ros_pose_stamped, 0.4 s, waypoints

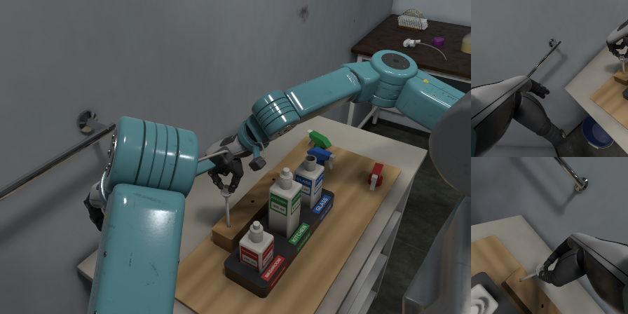R 582 27 188, 0 0 -100, 97 25 0, 2, tips 15 33 124, 16 58 125, 6 44 72. L 476 317 358, 0 0 -100, -100 0 0, 96, tips 15 12 123, 21 -106 124, 4 -106 125. Base. Camera 135 484 764, 53 -58 -62, -76 -65 -4
right_pose: {position: {x: 0.5822, y: 0.0274, z: 0.1884}, orientation: {x: -0.612, y: -0.791, z: -0.001, w: 0.001}}
right_gripper: {position: 0.0024}
right_thumb: {thumb_x: 0.0154, thumb_y: 0.0333, thumb_z: 0.1244}
right_index: {index_x: 0.0160, index_y: 0.0577, index_z: 0.1254}
right_middle: {middle_x: 0.0063, middle_y: 0.0436, middle_z: 0.0720}
left_pose: {position: {x: 0.4762, y: 0.3172, z: 0.3580}, orientation: {x: 0.707, y: -0.707, z: 0.000, w: 0.000}}
left_gripper: {position: 0.0960}
left_thumb: {thumb_x: 0.0152, thumb_y: 0.0120, thumb_z: 0.1231}
left_index: {index_x: 0.0212, index_y: -0.1057, index_z: 0.1242}
left_middle: {middle_x: 0.0041, middle_y: -0.1062, middle_z: 0.1253}
base: {forward: 0.0000, left: 0.0000, turn_left: 0.000}

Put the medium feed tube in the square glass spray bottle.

right_pose: {position: {x: 0.5822, y: 0.0273, z: 0.2089}, orientation: {x: -0.612, y: -0.791, z: -0.002, w: -0.001}}
right_gripper: {position: 0.0000}
right_thumb: {thumb_x: 0.0154, thumb_y: 0.0421, thumb_z: 0.1225}
right_index: {index_x: 0.0171, index_y: 0.0497, index_z: 0.1235}
right_middle: {middle_x: 0.0066, middle_y: 0.0436, middle_z: 0.0682}
left_pose: {position: {x: 0.4759, y: 0.3166, z: 0.3586}, orientation: {x: 0.707, y: -0.707, z: 0.001, w: 0.000}}
base: {forward: -0.0008, left: 0.0000, turn_left: 0.000}
